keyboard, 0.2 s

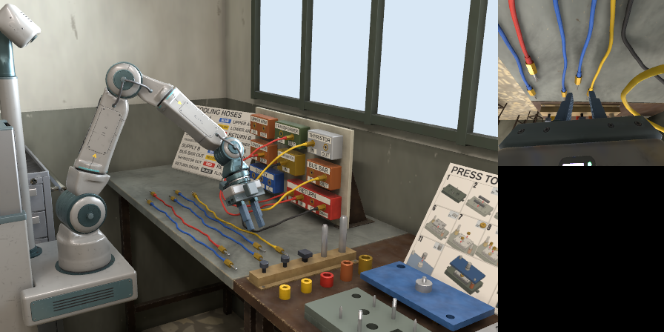R 21 543 1418, 35 85 -39, 74 0 67, 30. Base. Camera 611, 0 25 97, 100 0 0

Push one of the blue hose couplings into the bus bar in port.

> a2 f5 s1
